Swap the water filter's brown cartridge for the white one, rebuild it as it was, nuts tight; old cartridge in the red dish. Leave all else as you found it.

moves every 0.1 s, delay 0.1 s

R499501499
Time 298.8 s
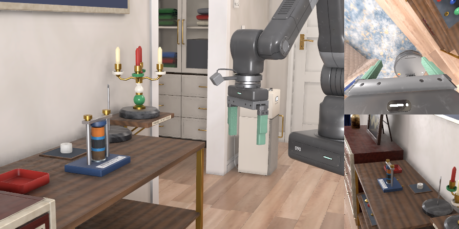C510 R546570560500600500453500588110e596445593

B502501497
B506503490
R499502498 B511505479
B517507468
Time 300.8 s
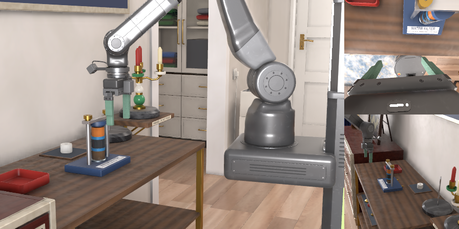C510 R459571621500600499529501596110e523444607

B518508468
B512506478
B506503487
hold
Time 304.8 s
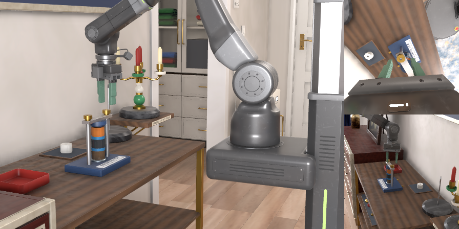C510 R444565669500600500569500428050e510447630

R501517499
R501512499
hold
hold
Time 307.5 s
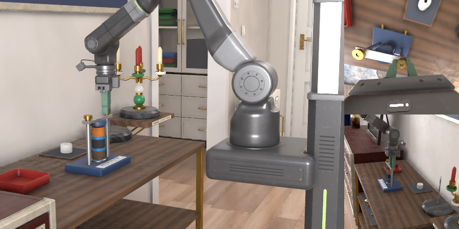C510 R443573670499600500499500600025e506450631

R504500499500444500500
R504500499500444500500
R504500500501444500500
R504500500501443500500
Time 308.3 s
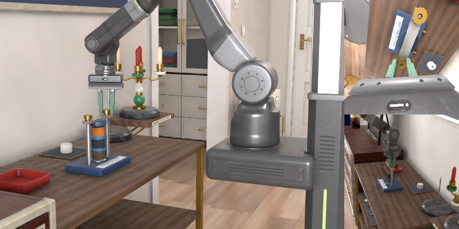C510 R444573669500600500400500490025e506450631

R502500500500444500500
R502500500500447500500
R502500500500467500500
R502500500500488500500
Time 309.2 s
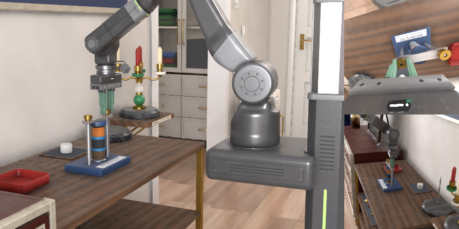C510 R444573669500600500447500415025e506450631

hold
R501500499500505500500
R501500499500524500500
R501500499500544500500
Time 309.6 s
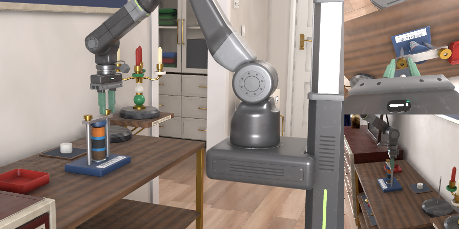C510 R444573670500600500445500416034e506450631

R501500500501554500500
R501500500501556500500
R501500499500556500500
R501500499500556500500
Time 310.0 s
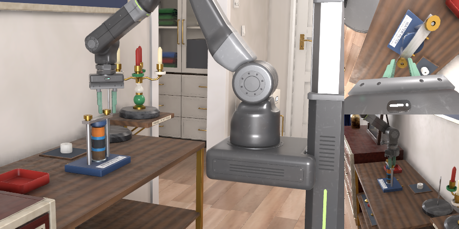C510 R444573670500600500401500484034e506450631

R501501499500556500500
R501501499500556500500
R501500500500556500500
R501500500500556500500
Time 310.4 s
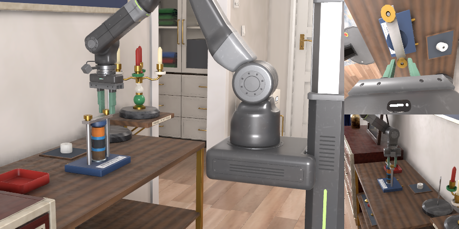C510 R444573669500600500422500563034e506450631

R502500499500556500500
R502501499500556500500
R501500499500556500500
R501500500500556500500
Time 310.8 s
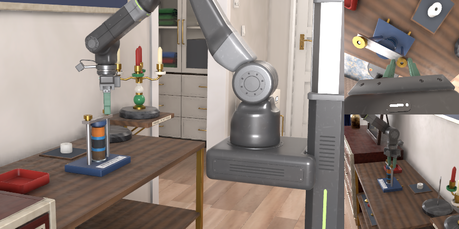C510 R444573669500600500483500599034e506450631

R501500500500556500500
R501501500500556500500
R501501499500556500500
R501500499500556500500
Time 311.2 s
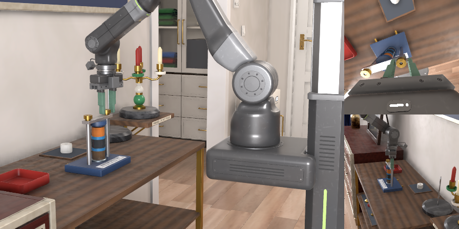C510 R444573670500600500570500572034e506450631

R501500499500556500500
R501500499500557500500
R501500499500557500500
R501500500500556500500
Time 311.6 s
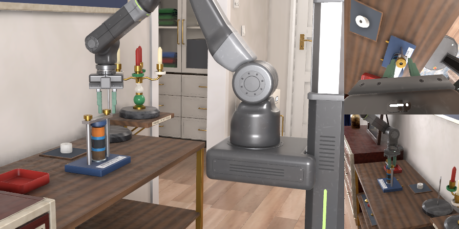C510 R444573669500600500600500496034e506450631

R501500500500556500500
R502501499500556500500
R502501499500556500500
R501500499500552500500
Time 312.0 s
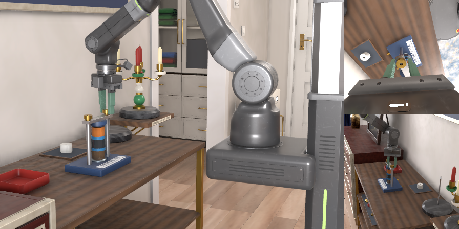C510 R444573669500600500572500430034e506450631

R501500500500533500500
hold
R501500500501502500500
R501500499
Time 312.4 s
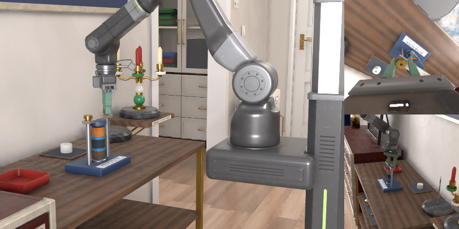C510 R444573670500600500529500404034e506450631

hold
R501501499500500500466
hold
hold
hold
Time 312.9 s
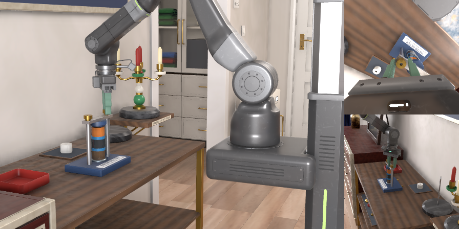C510 R444573669500600500529500404034e506450631

hold
R502500499
R502500499500496500500
R502500499500476500500
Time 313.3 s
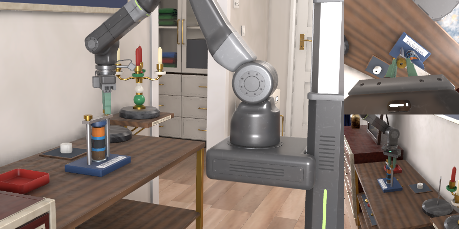C510 R444573670500600500529500404025e506450631

R502500499500455500500
R502500499500446500500
R502500499500444500500
R502500499500443500500
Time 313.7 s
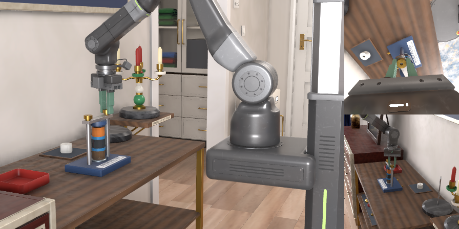C510 R444573670500600500574500433025e506450631

R502500499500443500500
R502500499500443500500
R502500499500443500500
R502500499500443499500
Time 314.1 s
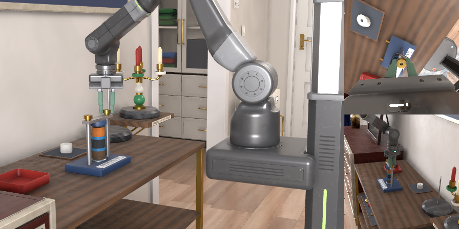C510 R444573670500600500598500520025e506450631

R502500499500443499500
R503500499500443500500
R503500499500443500500
R503500499500443499500
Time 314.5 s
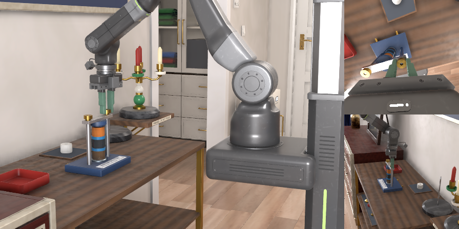C510 R444573670499600500560500580025e506450631

R503500499500443499500
R503500499500443500500
R503500499500443500500
R503500499501444500500
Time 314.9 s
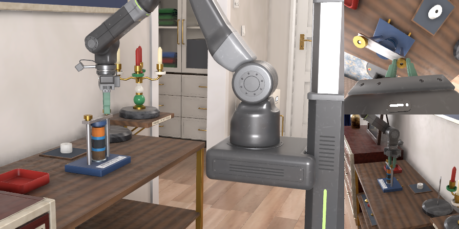C510 R444573670500600500470500595025e506450631

R503500499501444500500
R503500499500443500500
R503500499500443500500
R503500500500443500500
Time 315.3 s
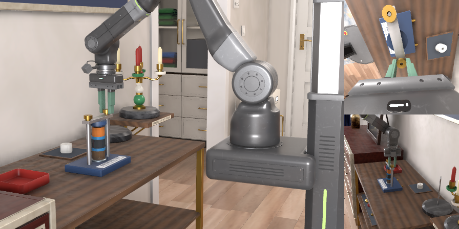C510 R444573669500600500409500542025e506450631

R503500500500443500500
R502500500500443500500
R502500500500443500500
R502500500500443500500
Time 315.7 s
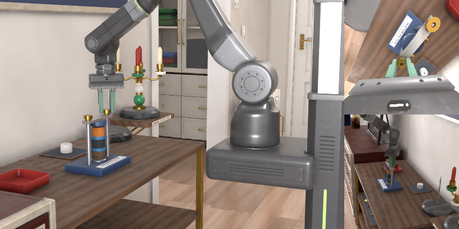C510 R444573669500600500408500461025e506450631

R502500499500447500500
R502500499500466500500
hold
hold
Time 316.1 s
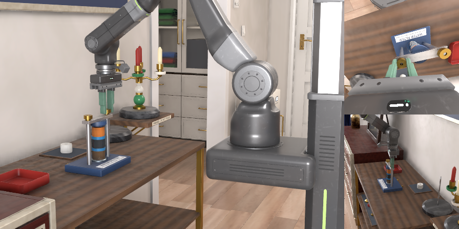C510 R444573670500600500447500415025e506450631

hold
R502500500500500500510
R502500499500500500509
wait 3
R501500500
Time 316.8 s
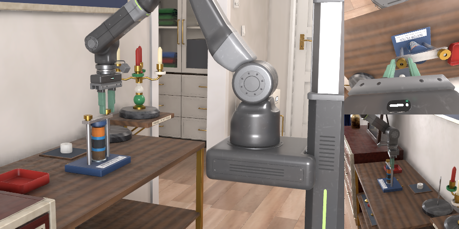C510 R444573669500600500447500415034e506450631

R501500500500512500500
R501500500500535500500
R501500499500551501500
R501500499501555500500
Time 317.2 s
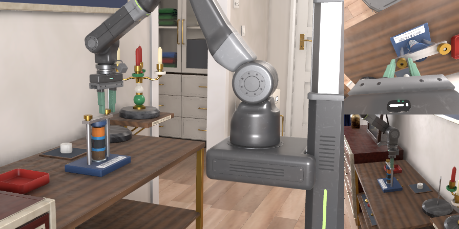C510 R444573670501600500436500423034e506450631

R501500499500556500500
R501501500500556500500
R502501500500556500500
R501500499500556500500
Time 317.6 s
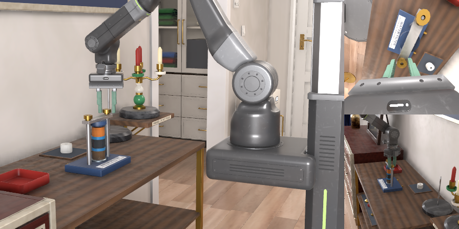C510 R444573670500600500400500505034e507450631

R501500499500556500500
R501500499500556500500
R501501500500556500500
R501500500500556500500
